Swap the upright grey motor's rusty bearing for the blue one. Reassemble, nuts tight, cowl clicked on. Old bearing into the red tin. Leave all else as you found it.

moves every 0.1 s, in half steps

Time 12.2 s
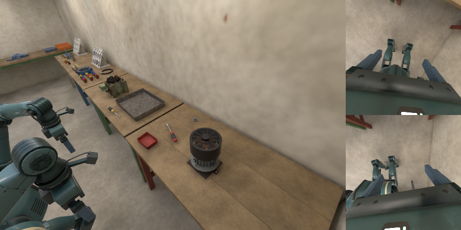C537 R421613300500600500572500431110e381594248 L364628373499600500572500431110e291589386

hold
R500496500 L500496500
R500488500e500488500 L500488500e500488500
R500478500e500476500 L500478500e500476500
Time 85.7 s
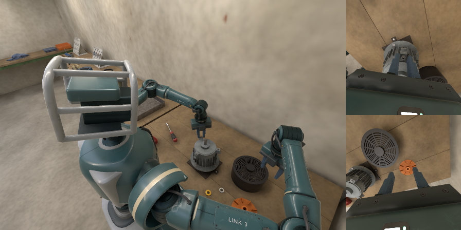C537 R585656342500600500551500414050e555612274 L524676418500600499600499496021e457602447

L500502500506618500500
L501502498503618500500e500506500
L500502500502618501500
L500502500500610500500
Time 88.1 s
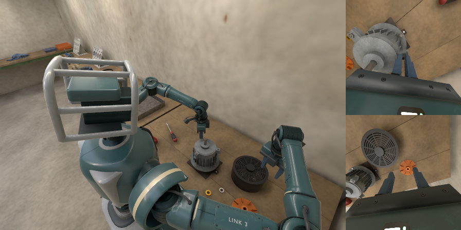C537 R585656342500600500551500414050e555612274 L524676418500600500503500600009e458597445

L498496499499376502500
L498496499499376502500e502478491
L498496499497374500500
L498496499499374502500
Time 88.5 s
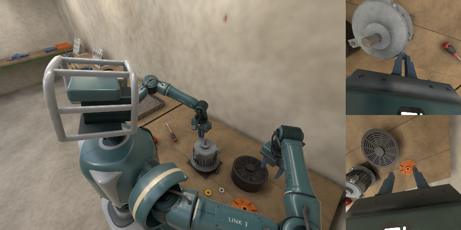C537 R585656342500600500551500414050e555612274 L524676418500600500432500573009e459594444

L498496499499376502500
L498496499500376500500
L498496499500376500500
L498494499497376500500e506472484
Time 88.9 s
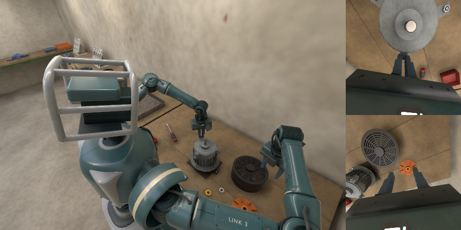C537 R585656342500600500551500414050e555612274 L524676418500600501402500481009e459590441

L498494499497384500500
L498496499500424500500
L500498500500470500500
hold
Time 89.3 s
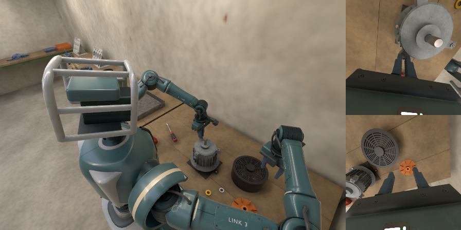C537 R585656342500600500551500414050e555612274 L524675418500600500426500432009e460586439

hold
hold
L500488500
L500476500500504500500
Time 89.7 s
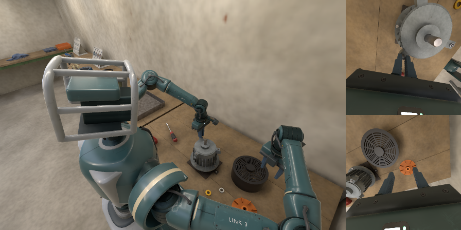C537 R585656342500600500551500414050e555612274 L524673418500600500426500432009e460585439

L497462500500526500500
L495456503500550500500
L488450508502566501500
L483452511502576501500
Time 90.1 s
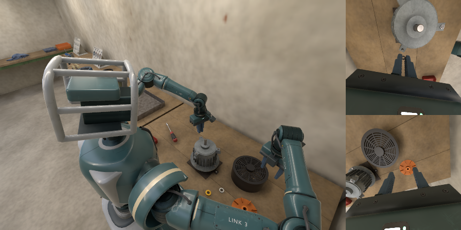C537 R585656342500600500551500414050e555612274 L522664419500600500407500463009e456583441

L476460516500582500500
L470470520500588500500
L466482521501592498500
L465494523501598498500
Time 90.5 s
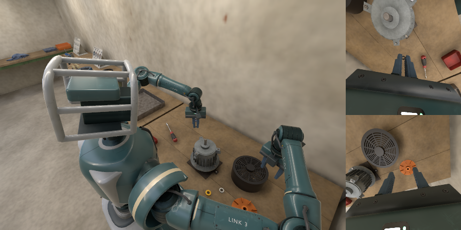C537 R585656342500600500551500414050e555612274 L516659423500600500404500526009e449582447

L461508525502602501500
L460520526502604501500
L462532526502606501500e463524529
L465540526500610500500e468528525
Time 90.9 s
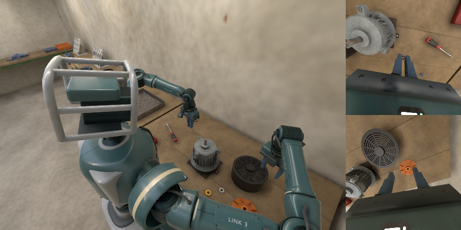C537 R585656342500600500551500414050e555612274 L508663428500600500448500585009e441587453

L469546521500612500500e474532522
L473550516501612498500e478534520
L477552515501612498500e483536517
L480554514503614500500e484536516
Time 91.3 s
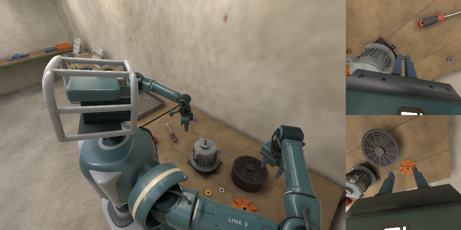C537 R585656342500600500551500414050e555612274 L503674432500600500526500597009e436594457

L483556511503614500500e491536511
L485558511501612498500e492532509
L487558510500608500500
L491558508500606500500
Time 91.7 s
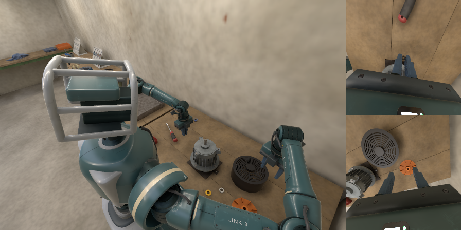C537 R585656342500600500551500414050e555611274 L500684434500600500582500557009e435601459

L492560506501604498500
L493560505501600498500
L493558505503596500500e506526500
L495558503502592501500e514522496
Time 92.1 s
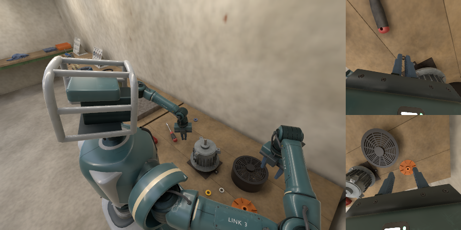C537 R585656342500600500551500414050e555612274 L498699435500600500598500481009e435608460

L497558503500586500500
L499558502501580498500
L499556502501572498500
L500550500501562498500
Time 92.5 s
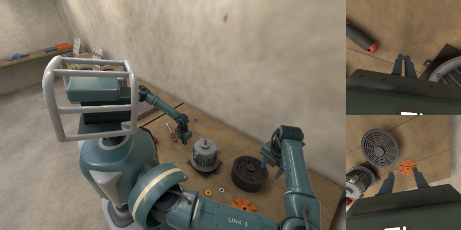C537 R585656342500600500551500414050e555612274 L497710435500600500573500432009e438614459

L500540500500538500500
L500530500500516500500
L500516500
L500506500
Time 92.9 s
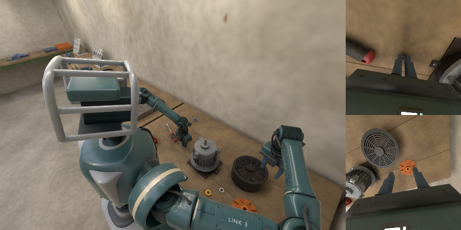C537 R585656342500600500551500414050e555612274 L497716435500600500564500423009e439618458

hold
hold
L500502500
L500506500
L500510500
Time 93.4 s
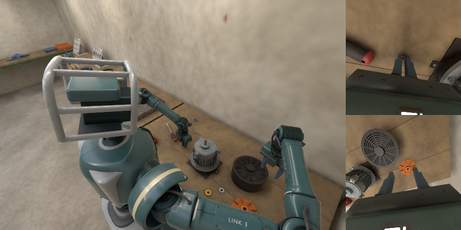C537 R585656342500600500551500414050e555612274 L497717435500600500565500424009e439619458

L500510500
L500510500
L500500500
hold
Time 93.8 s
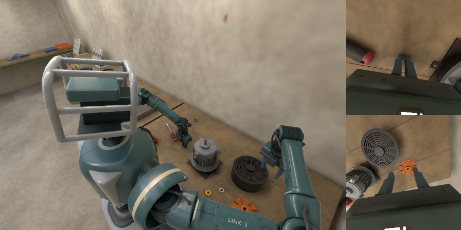C537 R585656342500600500551500414050e555612274 L497717435500600500565500424009e439619458

hold
hold
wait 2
L500500500500500500512
hold
